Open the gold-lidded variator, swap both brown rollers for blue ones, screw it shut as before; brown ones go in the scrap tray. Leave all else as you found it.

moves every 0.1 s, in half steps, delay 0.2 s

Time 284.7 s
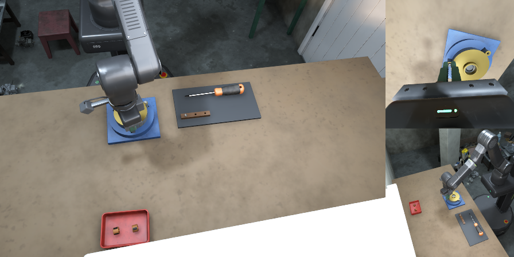C562 R468674342500600500475500597008e458553410

R498500502500622500500
R498500502500622500500
R498500502500612500510
R498500502500570500508
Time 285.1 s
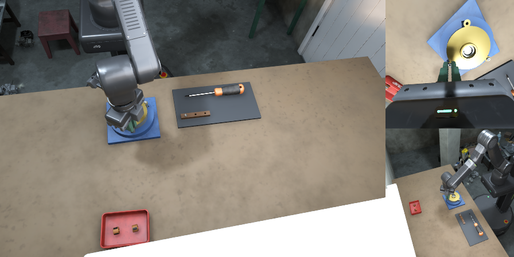C562 R468674342500600500551500586008e458553410

R498498502500526500500
hold
hold
hold
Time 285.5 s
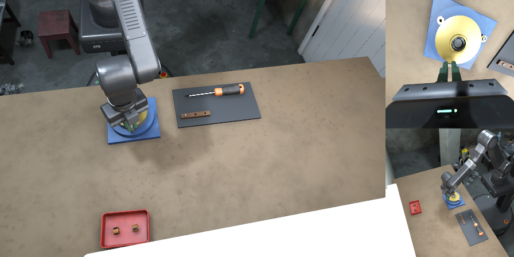C562 R468674342500600500582500557017e457553410

hold
hold
R500500500500452500500
R500500502500404500500
R500498502500386500500
